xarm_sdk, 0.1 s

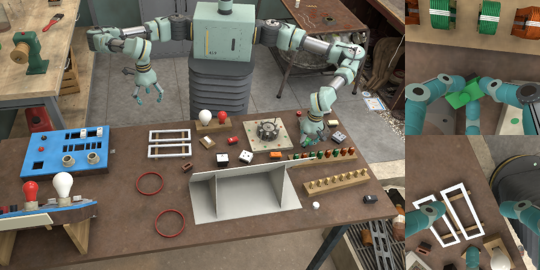R 393 -292 1005, -1 1 -100, -74 67 2, 72, tips 0 -44 147, 38 22 146, -38 22 147. L 419 410 835, 0 0 -100, 78 -63 0, 21, tips 0 17 146, 16 -9 146, -18 -10 146. Base. Camera 1418 45 1903, -68 -7 -73, -11 99 1
right.set_servo_cartesian([392.6, -291.7, 1004.5, 179.0, 0.2, -131.9])
right.set_gripper_position(432)
right.move_thumb(0.0, -43.9, 146.8)
right.move_index(38.1, 22.0, 146.2)
right.move_middle(-38.5, 22.3, 146.5)
left.set_servo_cartesian([418.9, 409.6, 835.5, -179.9, 0.0, 51.1])
left.set_gripper_position(127)
left.move_thumb(0.0, 17.1, 145.7)
left.move_index(16.3, -8.8, 146.0)
left.move_middle(-17.7, -9.5, 145.6)
base.move(0.0, 0.0, 0.0)

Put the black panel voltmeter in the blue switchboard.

right.set_servo_cartesian([407.4, -262.0, 995.4, 179.0, 0.2, -131.9])
right.set_gripper_position(434)
right.move_thumb(0.0, -44.1, 146.8)
right.move_index(37.6, 21.6, 146.4)
right.move_middle(-38.7, 22.6, 146.4)
left.set_servo_cartesian([418.8, 409.6, 853.3, -179.8, 0.1, 40.6])
left.set_gripper_position(39)
left.move_thumb(0.0, 8.6, 141.7)
left.move_index(2.6, -1.8, 139.2)
left.move_middle(-4.7, -2.9, 139.6)
base.move(0.1, 0.1, 0.0)
